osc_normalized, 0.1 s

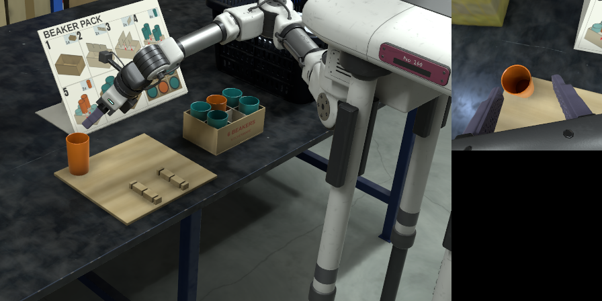R 746 302 943, 56 31 -76, 49 -87 0, 66. Camera -577 1232 1842, 59 -62 -52, -70 -71 6

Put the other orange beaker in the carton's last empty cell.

[0.002, 0.040, -0.044, -0.001, -0.001, 0.006, -0.25]
